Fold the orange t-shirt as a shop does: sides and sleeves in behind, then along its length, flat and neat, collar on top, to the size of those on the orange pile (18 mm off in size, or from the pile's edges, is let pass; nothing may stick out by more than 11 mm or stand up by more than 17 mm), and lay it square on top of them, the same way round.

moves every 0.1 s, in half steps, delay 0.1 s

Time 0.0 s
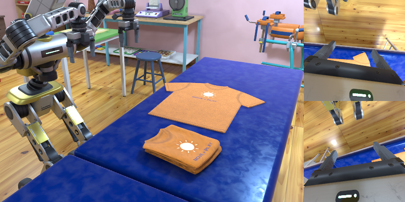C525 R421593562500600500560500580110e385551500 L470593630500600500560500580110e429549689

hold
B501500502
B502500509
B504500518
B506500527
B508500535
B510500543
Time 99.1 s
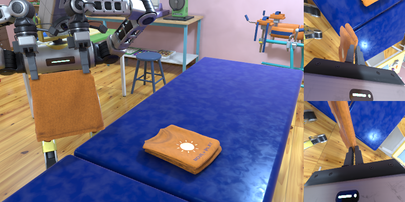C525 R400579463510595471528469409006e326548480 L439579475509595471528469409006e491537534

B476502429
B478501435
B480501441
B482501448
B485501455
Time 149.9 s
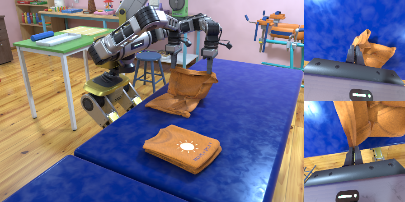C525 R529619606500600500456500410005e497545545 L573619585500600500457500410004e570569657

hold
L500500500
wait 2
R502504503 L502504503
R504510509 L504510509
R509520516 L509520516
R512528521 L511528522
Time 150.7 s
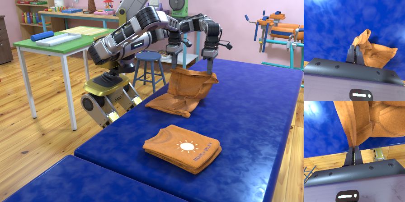C525 R530621608500600500456500410005e499546547 L574621587501600500457500410004e570571659

R513534525 L513534525
R513536525 L513536525e503512525
R512538524 L513538522e502512523
R511540519 L511540519e503518518
R510540517 L510542517e503520518
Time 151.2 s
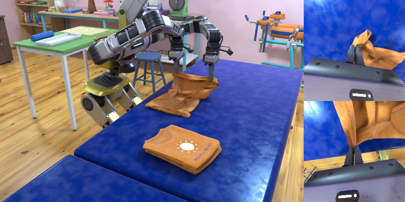C525 R534631614500600500456500410005e504552553 L577631593500600500457500410004e571575665

R509540516 L509538516e502516516
R508538514 L508538514
R508536511 L508536511
R505530507 L506530508
R502522506 L503522505
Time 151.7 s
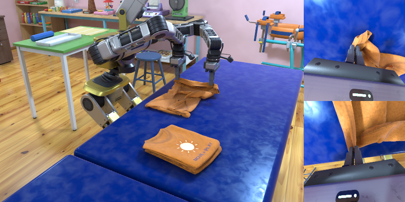C525 R536641618500600500456500410005e507557558 L579641596500600500457500410004e572579668

R501512502 L501512502
hold
R500500500
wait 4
L500498500
hold
hold
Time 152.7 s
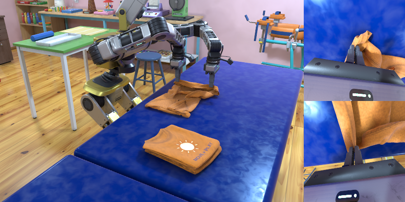C525 R536643618500600500456500410005e508558558 L579642597500600500457500410004e572580668

hold
R500500500500500500539
hold
hold
hold
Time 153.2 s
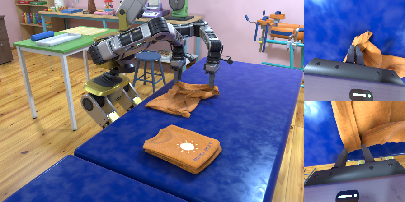C525 R536643618500600500456500410044e508558558 L579642597500600500457500410004e572580668

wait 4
R500498500
R500494500 L500500503
R500488500500498500500 L501500504498502501500
R500482500
R500478497500496500500 L502500503498500501500
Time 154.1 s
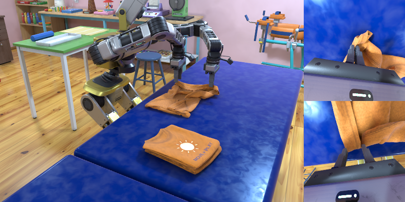C525 R536641618500600500457500410044e507557558 L579642597500600499456500410004e572580669

R499474496500496500500 L502500506497500502500
R498470497500496500500 L503500508497500502500
R497466495500494500500 L503500508497500502500
R496466491500492500500 L503498508497500502500
R495468489500490500500 L503498510496500501500
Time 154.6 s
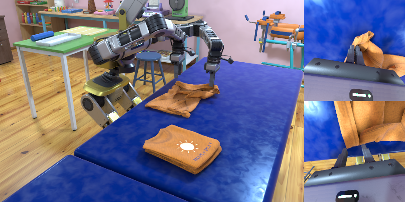C525 R535633617500600500461500408044e505553555 L580642599498600497456497410004e571581672

R495472486500486500500 L504498512494500502500
R495476479500480500500 L504500512495500503500
R494478467498474501500 L505500511493500505500
R494480457500470500500 L506498513492500503500
R496480449500470500500 L505498514492500503500
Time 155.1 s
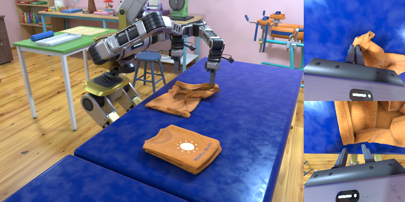C525 R534626611500600500478500402044e502551547 L581642602496600492456491411004e570582678

R497482441500470500500 L505498514493500505500
R499484437500470500500 L504500512493500505500
R498486435500470500500 L504500512492500503500
R498488435498470501500 L504498512494500502500
R499492437498470501500e474504452 L504498512493500505500
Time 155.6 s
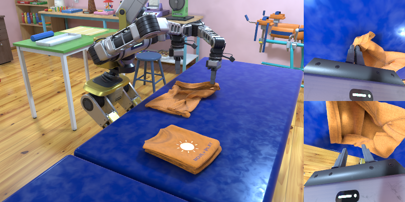C525 R533621594500600500506500400044e495552533 L582642605493599485457483411004e569583684

R500496438500470500500e473506455 L504498512493500505500
R502498440500470500500 L505498511494498502500
R503502442498470501500 L503498508494500502500
R504504443498468501500 L503498508495500503500
R504508443500468500500 L503498508495500503500
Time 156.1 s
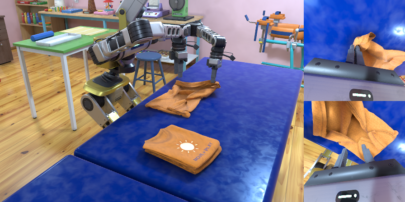C525 R533621578500600500534500406044e489556521 L583641608490597480457477413004e568584688

R506510442500470500500 L501500509495500503500
R506512442500470500500 L501500509494500502500
R508512443500468500500 L503498508494500502500
R508512443500468500500 L502498506
R508514443500468500500 L502498506497500502500
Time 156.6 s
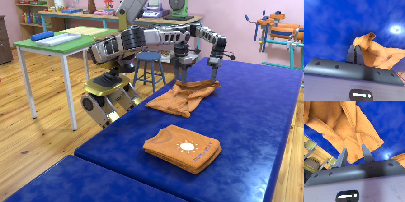C525 R535624563500600500560500420044e482561512 L584641610487596475458472414004e566585692

R508516445500470500500 L502498506495500503500
R509518447497470500500 L502498506495500503500
R511516450497470500500 L502500506494500502500
R510514456500470500500 L501500504494500502500
R509514461500474500500 L501500504497500502500
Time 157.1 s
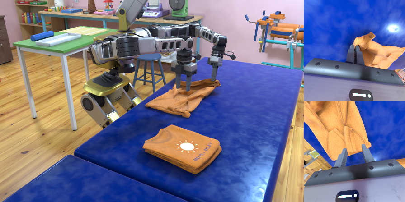C525 R537628549500600500580500440044e478567507 L584641612485595471459467415004e565586695

R508512467500482500500 L502500503
R508512473500488500500 L502500503498500501500
R507510478500490500500 L502500503
R506508484500492500500
R504506488 L501500502
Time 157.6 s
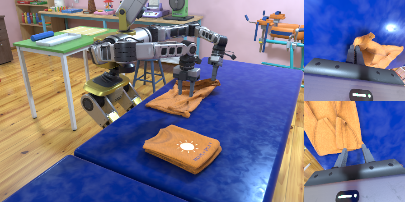C525 R539631541500600500588500452044e477570505 L585640613484594469459465416004e565586696

R503504490500498500500
R502502496
hold
hold
R500506497
R501512494
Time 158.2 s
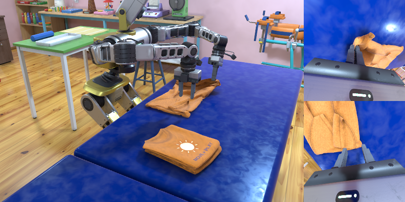C525 R540632540500600500588500453044e477570505 L585640613484594469459466416004e565586696

R500520490e499502498
R502524489
R502528489
R502530489
R500530490
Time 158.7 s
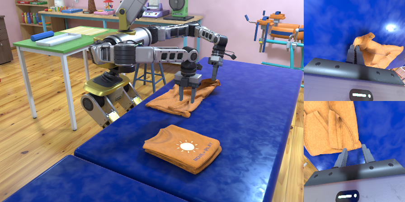C525 R540638537500600500588500453044e477573504 L585641613484594469459466416004e565586696

R500528493
R500528497
R502526499
R500526500
R500524500
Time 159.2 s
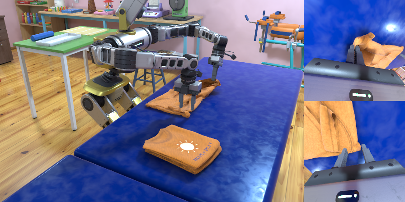C525 R540645536500600500588500453044e477576504 L585641613484594469459466416004e565586696

R500522500
R500520500
R500516500
R500510500
R500506500
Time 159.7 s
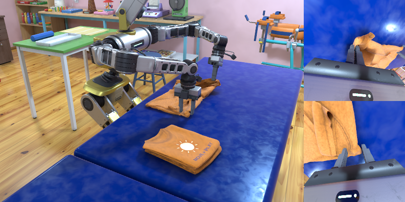C525 R540650536500600500588500453044e478579504 L585640613484594469459466416004e565586696

hold
hold
hold
R500500500500498500497
R500500500500498500496
R500500500499500498497
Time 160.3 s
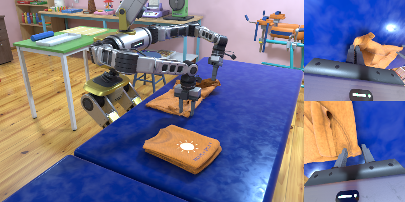C525 R540651536499600500589501454040e478579504 L585640613484594469459466416004e565586696

hold
R500502500500500500497
hold
R500502500500500500497
hold
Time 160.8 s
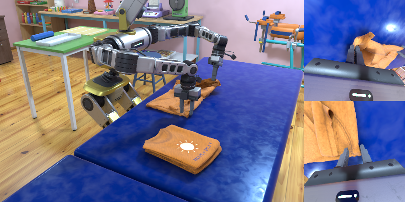C525 R540651536500600500589500454032e478579504 L585640613484594469459466416004e565586696

R500500500500500500497
hold
R502500499500500500497
hold
R500502500500500500497
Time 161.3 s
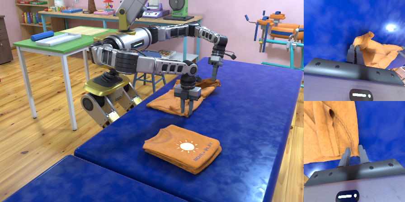C525 R540651536500600500589500454026e478579504 L585640613484594469459466416004e565586696

hold
R500502500500500500497
hold
R500500500500500500497
hold
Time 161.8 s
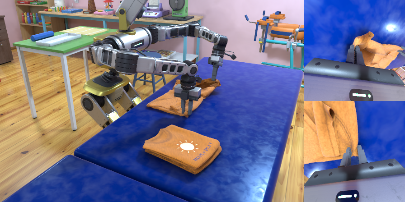C525 R540651536499600500589501454017e478579504 L585640613484594469459466416004e565586696

R500500500499500498497
hold
R500502500500500500497
hold
R500502500500500500497
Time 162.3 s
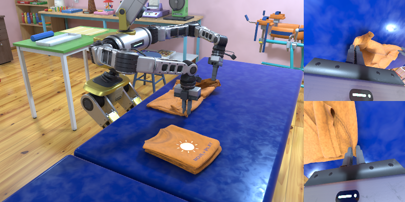C525 R540651536500600500589500454012e478579504 L585640613484594469459466416004e565586696

hold
R500500500500500500497
hold
hold
hold
hold
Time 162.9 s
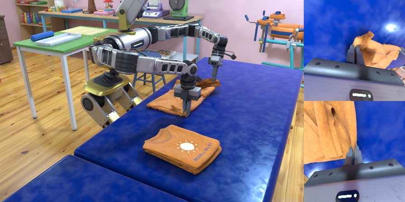C525 R540651536500600500589500454006e478579504 L585640613484594469459466416004e565586696

R500502500500500500508
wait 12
R502496499502500499506 L500496500
R502492499 L500494500
R500486500499500498500 L501492502499500498500
R500480500 L501490502
R502474499499500498500 L503484500499500496500
